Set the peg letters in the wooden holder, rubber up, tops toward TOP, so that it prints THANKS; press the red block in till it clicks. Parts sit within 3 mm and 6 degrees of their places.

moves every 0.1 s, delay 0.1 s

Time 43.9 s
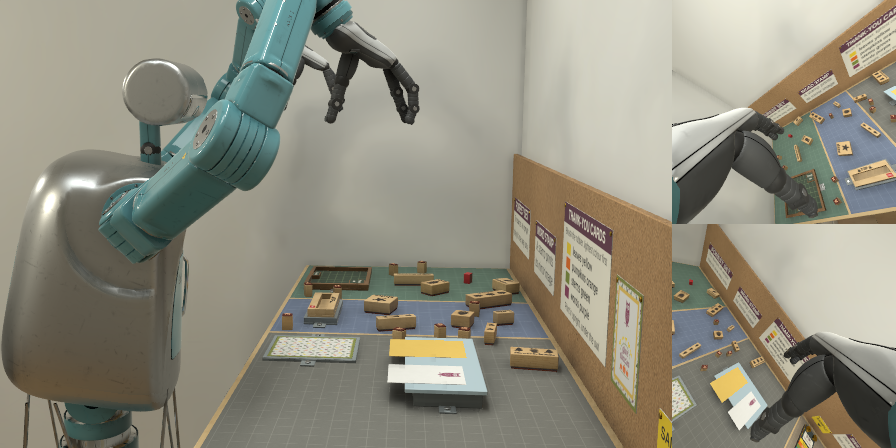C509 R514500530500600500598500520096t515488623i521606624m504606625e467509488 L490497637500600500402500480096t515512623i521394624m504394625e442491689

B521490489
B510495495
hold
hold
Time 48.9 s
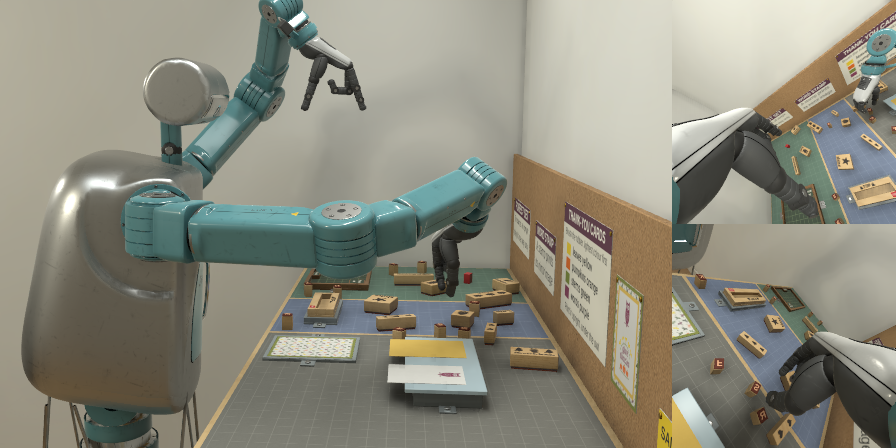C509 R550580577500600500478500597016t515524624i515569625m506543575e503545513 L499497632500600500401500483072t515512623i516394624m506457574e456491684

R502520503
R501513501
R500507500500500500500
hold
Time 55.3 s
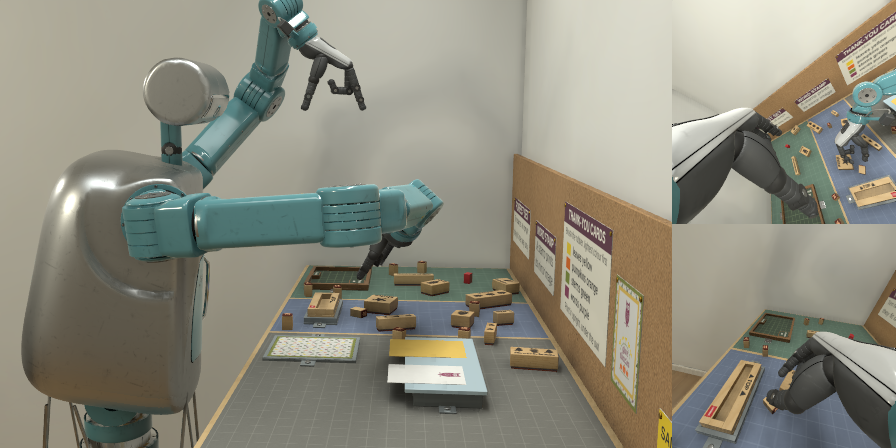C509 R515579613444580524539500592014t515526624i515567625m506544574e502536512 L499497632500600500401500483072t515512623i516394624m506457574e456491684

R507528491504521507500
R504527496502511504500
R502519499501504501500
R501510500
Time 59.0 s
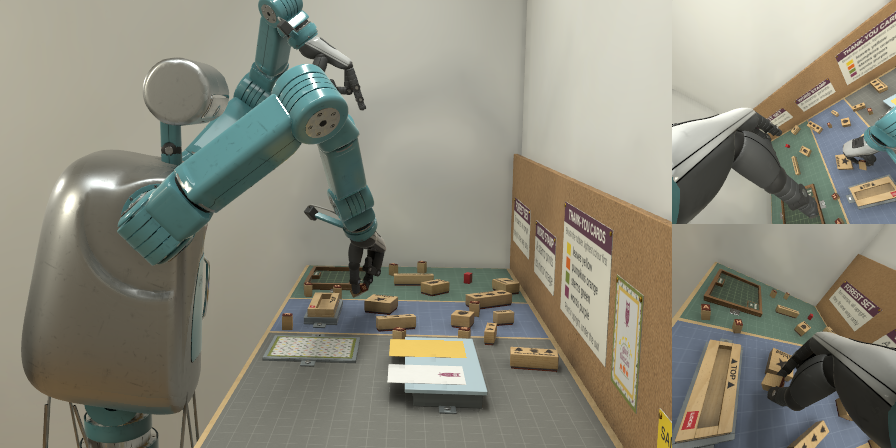C509 R512586613493600504562501579008t515530625i516560625m507545562e488494535 L499497633500600500401500483072t515512623i516394624m506457574e456491684

R497498500484500478500e495496520
R497497500484500478500e497500523
R496498500483500478500e498502527
R496500500483500479500e499506531
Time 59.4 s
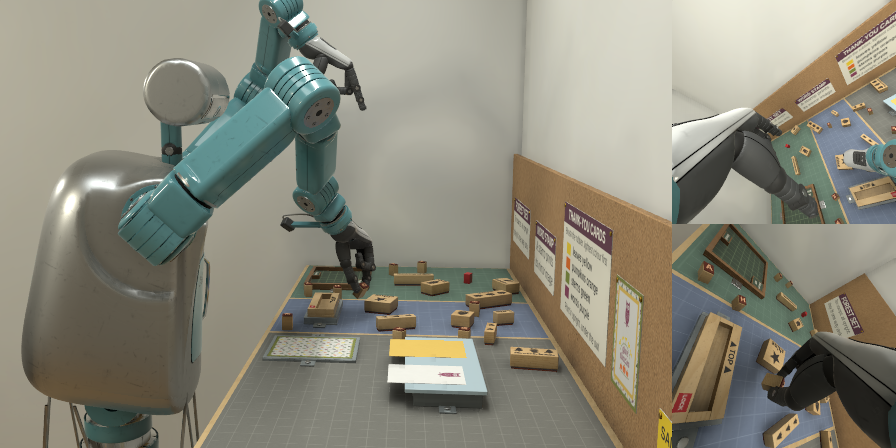C509 R512585612526594479562500579008t515530625i516560625m507545562e486493545 L499497632500600500401500483072t515512623i516394624m506457574e456491684

R496501500483500479500e499509534
R496502499483500479500e498512536
R497507499485500481500e500516535
R498514499488500485500e503521531
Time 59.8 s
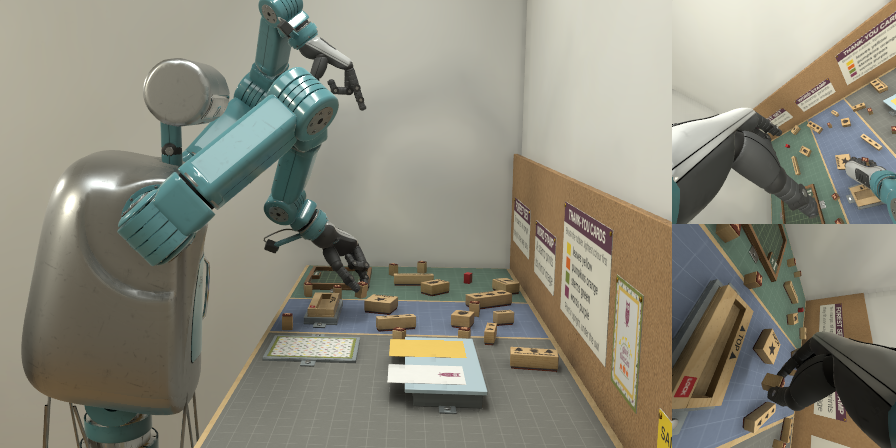C509 R511585611552575459562500579008t515530625i516560625m507545562e486498559 L499497633500600500401500483072t515512623i516394624m506457574e456491684

R499519500493500491500e508524521
R499521500e512525510
R500519499e513524503
R500516499e510518501
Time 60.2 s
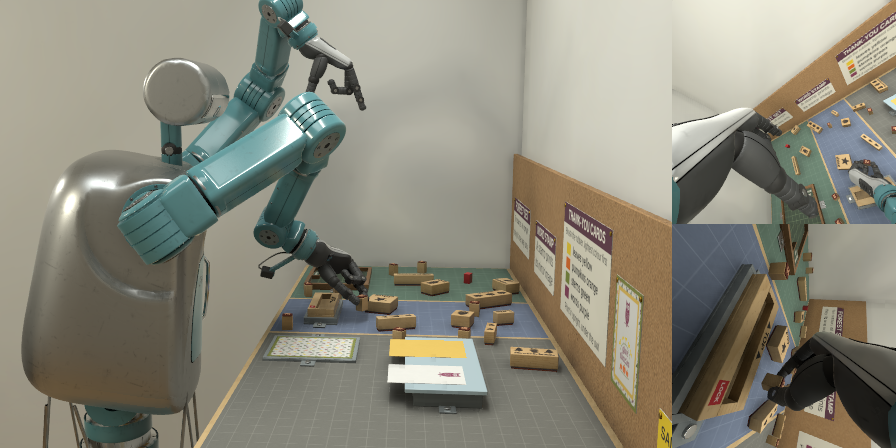C509 R511592611558568455562500579008t515530625i516560625m507545562e489506565 L499497632500600500401500483072t515512623i516394624m506457574e456491684

R500510500e507513500
R500505500e507511497
R500503500e506510497
Re505508497
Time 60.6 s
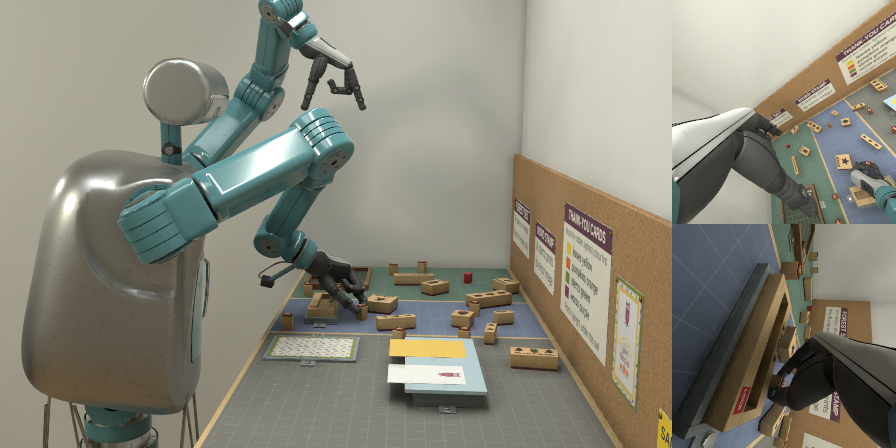C509 R511596611557568455562500579008t515530625i516560625m507545562e493513565 L499497632500600500401500483072t515512623i516394624m506457574e456491684

Rt502509497i501493498
hold
hold
hold
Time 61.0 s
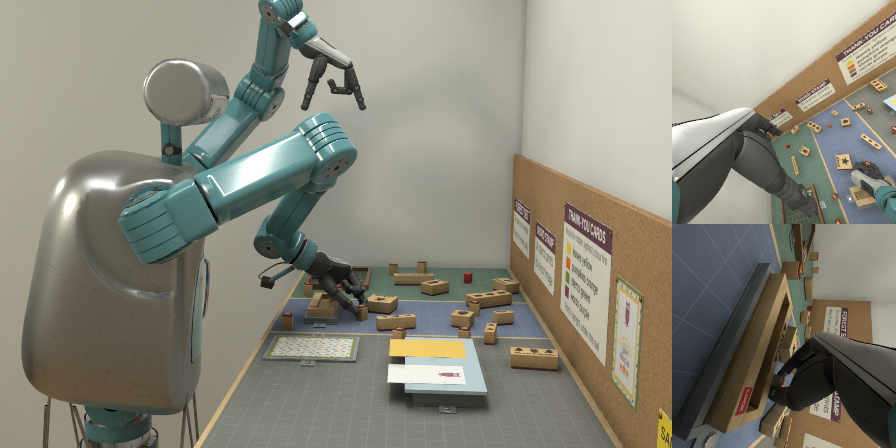C509 R511596611557568455562500579007t516531624i515561626m507545562e494515564 L499497632500600500401500483072t515512623i516394624m506457574e456491684

Rt500506499i501494499e503505498
Rt500502500i500498500
Rt500499500i500500499e505506497
Rt500499500i500501500e506508494
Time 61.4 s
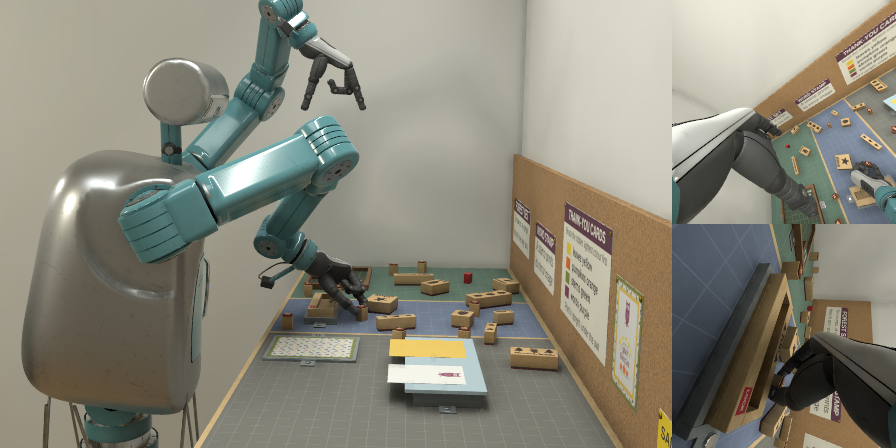C509 R511596611557568455562500579008t516530624i515562626m507545562e495516563 L499497632500600500401500483072t515512623i516394624m506457574e456491684

Rt500498500i500502500e506508494
R500498500t500498500i500502500e504507496
R499493500t500494500i500506500m500500502e506508492
R500488500501500500500t500496500e507507488
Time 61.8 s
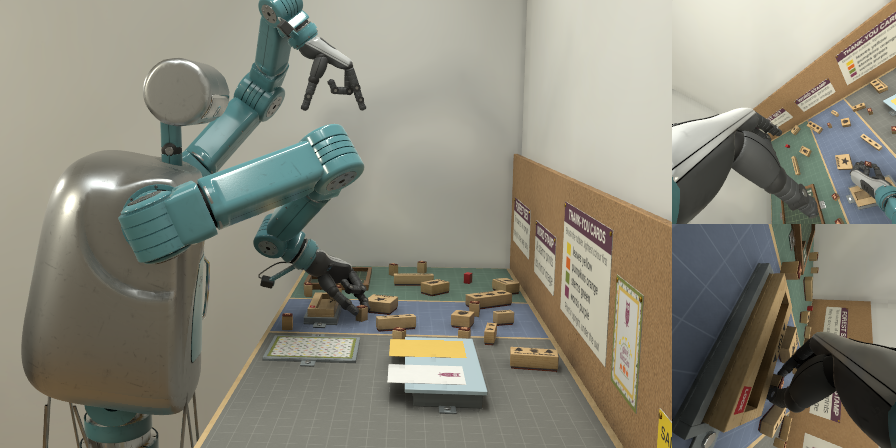C509 R511595611557568455562500579013t516527624i515565626m507545563e498520560 L499497632500600500401500483072t515512623i516394624m506457574e456491684

R502483498504500505500t499498500m500500505e510505475
R504480497509500512500m500500506
R506484494517500522500t499500500m500500506
R508490492523500530500i500500499
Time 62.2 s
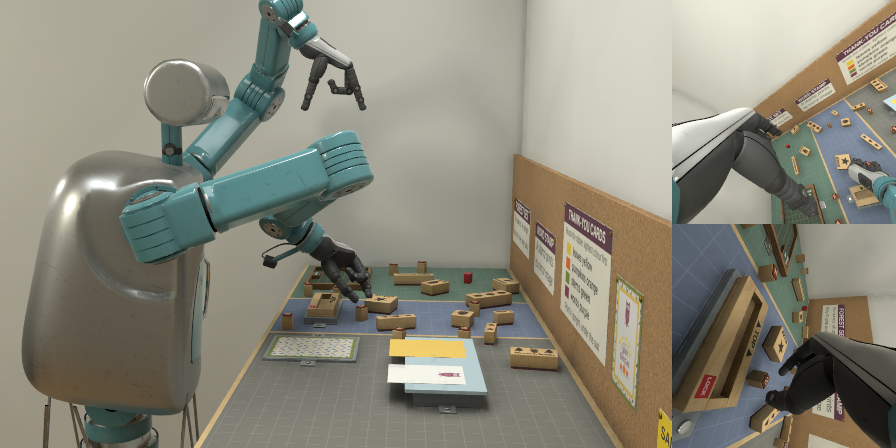C509 R512588610544583465562500579017t515525624i515569626m507545569e502521544 L499497633500600500401500483072t515512623i516394624m506457574e456491684

R509494490525500532500
R509496491523500529500m499500502
R506497494517500521500
R504498497511500513500m500500502e496509476
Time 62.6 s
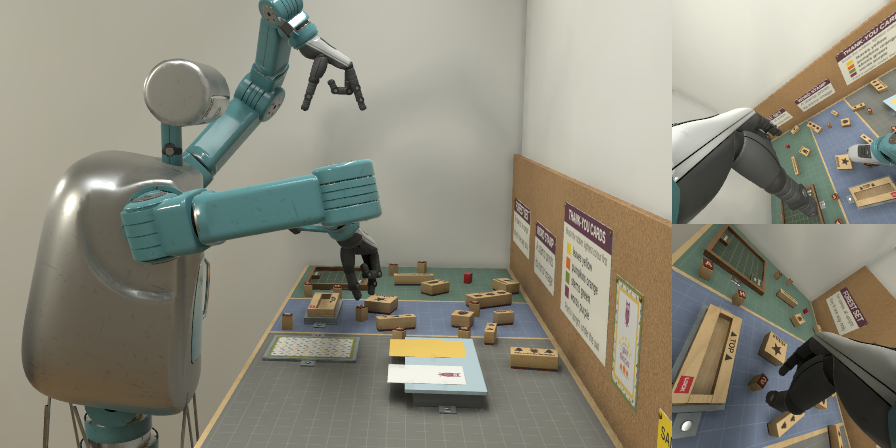C509 R514587607506600495561500579017t515525624i515569625m506545572e503530518 L499497632500600500401500483072t515512623i516394624m506457574e456492684

R502499499505501506500
hold
R500501500500500500500m500499501
hold
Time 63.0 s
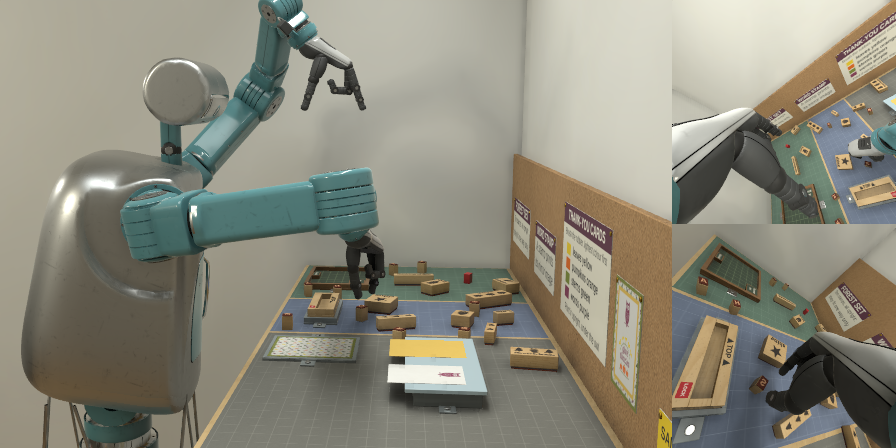C509 R514587607500600500562500579017t515525624i515569625m507545573e503531515 L499497632500600500401500483072t515512623i516394624m506457574e456491684

hold
Rm500500501
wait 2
R499504502501501500500
R497509504501502500500
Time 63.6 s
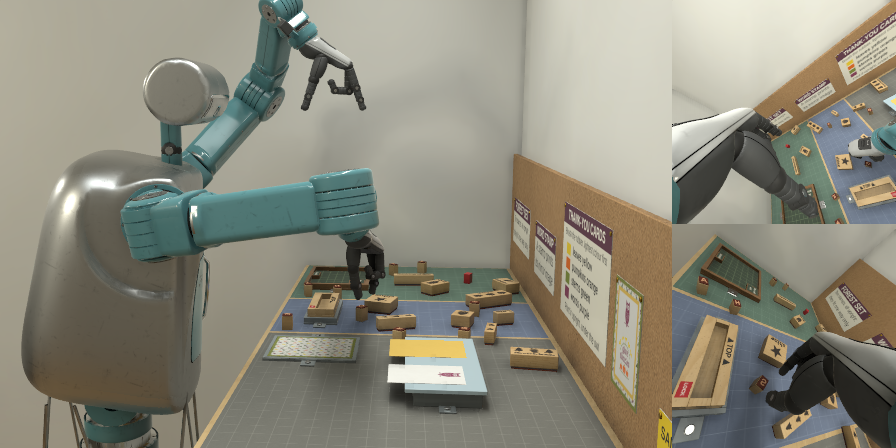C509 R514587607500600500562500579017t515525624i515569625m507544574e503531515 L499497632500600500401500483072t515512623i516394624m506457574e456491684

R496515505500503500500
R496518505t500503500i500499500
R498516503500501500500t500505500i500496500
R499513500
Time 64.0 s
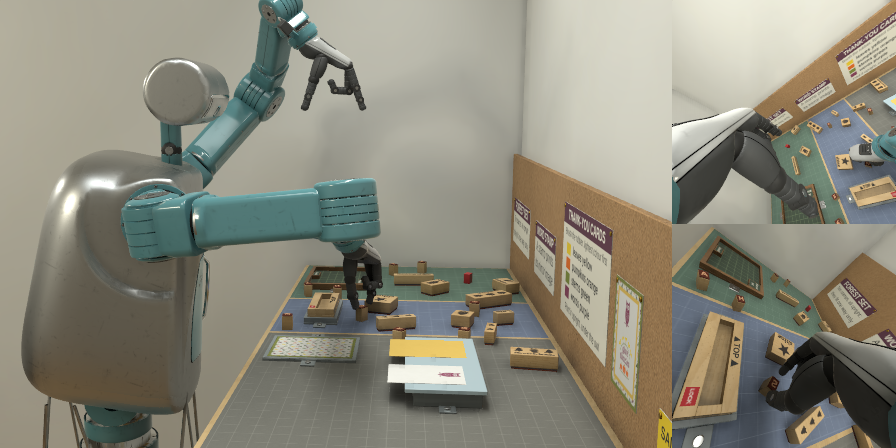C509 R513593610500600500564500577015t515526624i515569625m507544574e504534518 L499497633500600500401500483072t515512623i516394624m506457574e456491684

R500507500t500504500
Rt500504500i500496500
hold
Rt500504500i500496500
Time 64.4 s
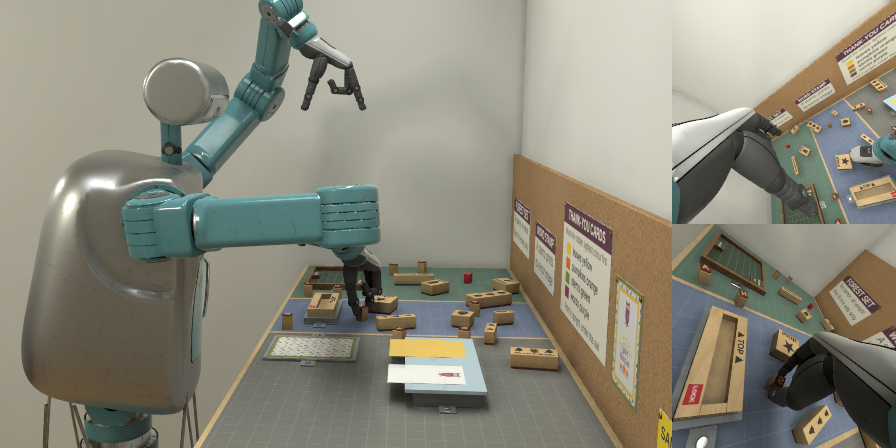C509 R513596610500600500565500576007t515531625i515564625m507544574e504537518 L499497632500600500401500483072t515512623i516394624m506457574e456491684

Rt500501500i500499500
Rt500505499i500495499m500500498
Rt500507498i501493498m500500497
Rm500500497
R500499500t500509498i501492498m500500497
R500494500t501508498m500500497
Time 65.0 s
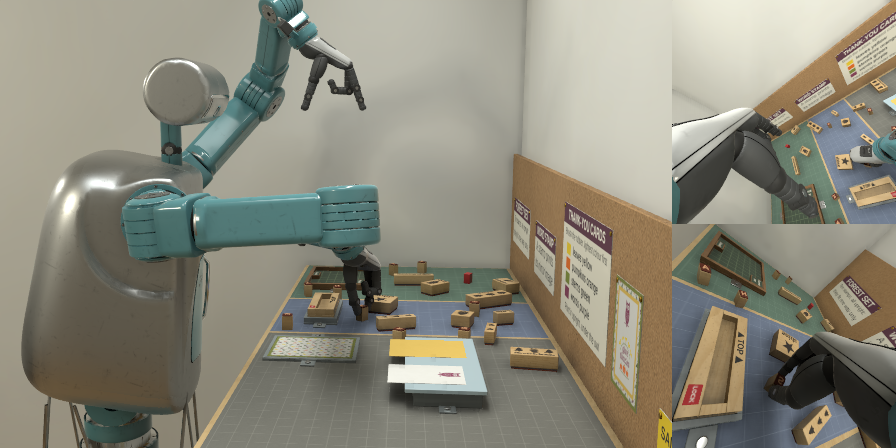C509 R513596610500600500564500576006t515532624i516563625m507544571e504537518 L499497632500600500401500483072t515512623i516394624m506457574e456491684

R500486500m500500497
R500474500m500500497
R499465501499497500500e496476499
R495467505499484500500m500500497
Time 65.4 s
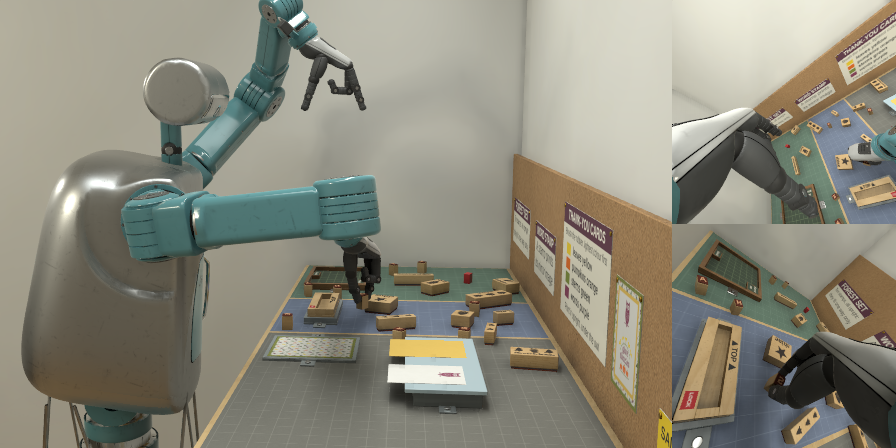C509 R512586610500600500563500577006t515533624i515563625m507544567e503530518 L499497632500600500401500483072t515512623i516394624m506457574e456491684

R491475510500470500500
R490487513500461501500m500500497
R489495515500457501500
R487500515500455500500
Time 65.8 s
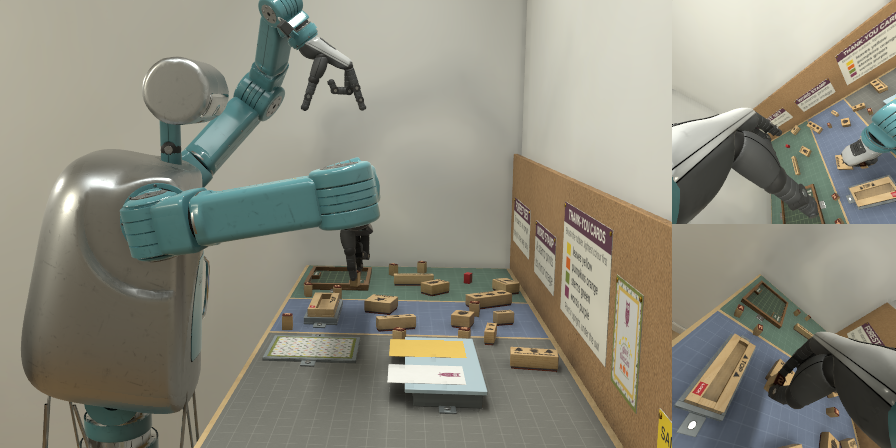C509 R509579614500600499524501597006t515533624i515563625m507544565e503529518 L499497632500600500401500483072t515512623i516394624m506457574e456491684

R487501515500455500500m500501498
R487501515500455500500
R487500515501455500500
R487500515501454500500
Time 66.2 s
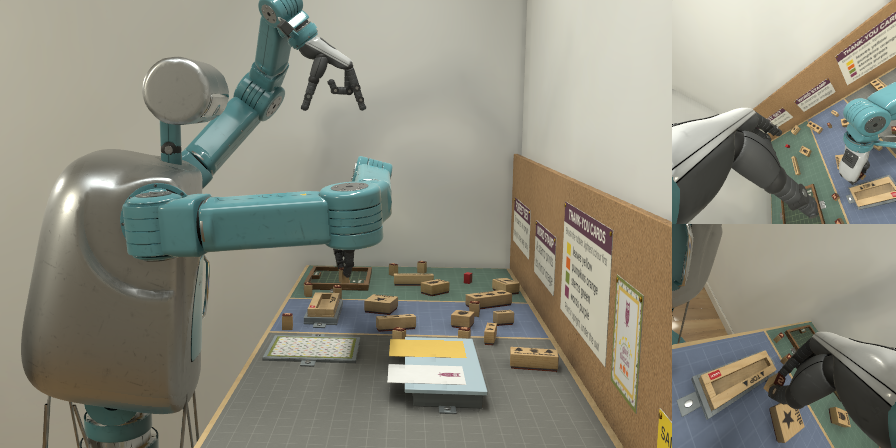C509 R503579620500600500459500591006t515533624i515563625m507545563e506538528 L499497632500600500401500483072t515512623i516394624m506457574e456491684

R487500515500454500500e498506550
R487500515500455499500e494500554
R488502515500456499500e489494554
R489510513500461500500e486489549
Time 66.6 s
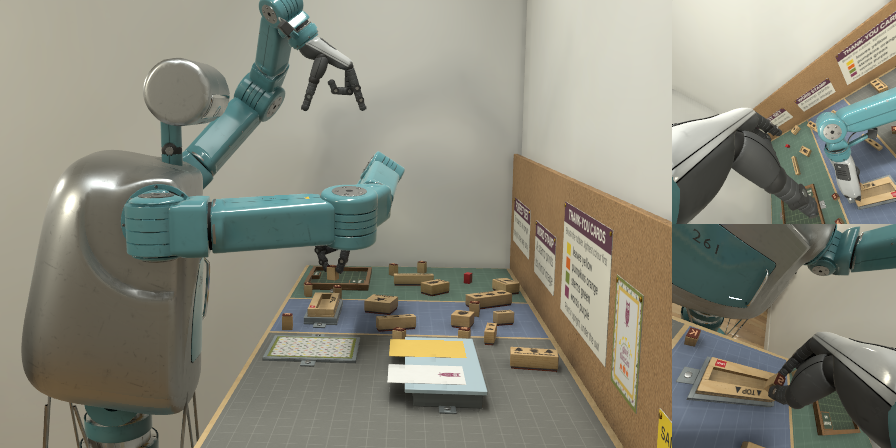C509 R498579627500600500411500546006t515533624i515563625m507545562e505541549 L499497633500600500401500483072t515512623i516394624m506457574e456491684

R492517510500469500500e486493539
R496518506500482499500e491501523
R499516502500493499500e497506508
R500510500
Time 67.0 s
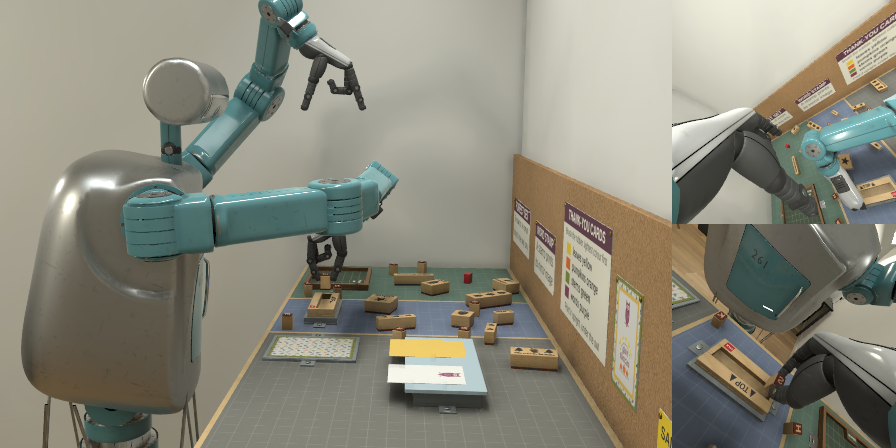C509 R494586631500600500400500509006t515533624i515563625m507545562e500540566 L499497633500600500401500483072t515512623i516394624m506457574e456491684

hold
R500500500
hold
hold
R501501502500499501500
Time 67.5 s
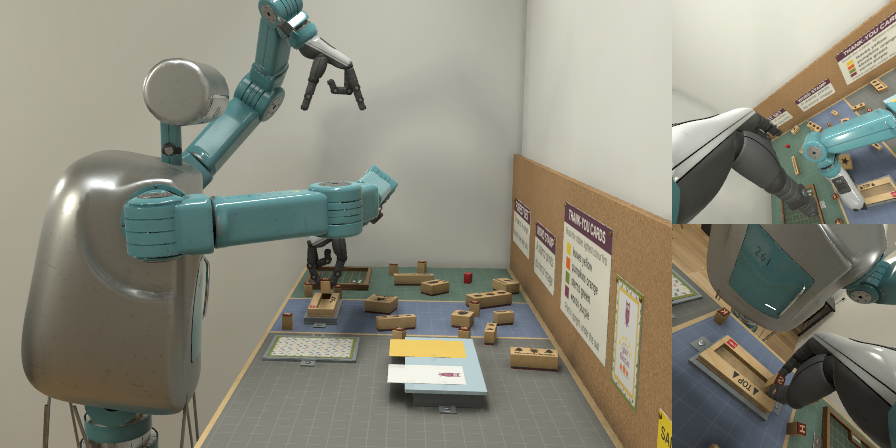C509 R494587631500600500400500509006t515533624i515563625m507545562e500541565 L499497632500600500401500483072t515512623i516394624m506457574e456491684

R501501503500499502500
R501502503
R501504501
R501505500
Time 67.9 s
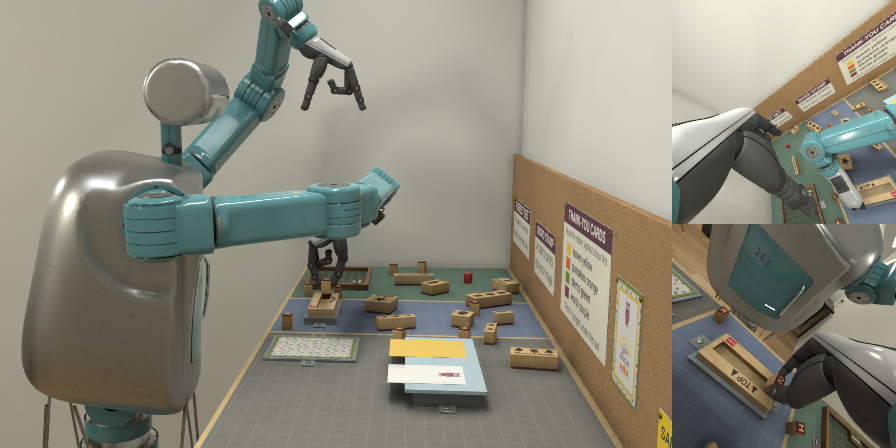C509 R495587632498600500400498508006t515533624i515563625m507545562e499541567 L499497633500600500401500483072t515512623i516394624m506457574e456491684

R500505500
R500505500
R500506500
R500505501
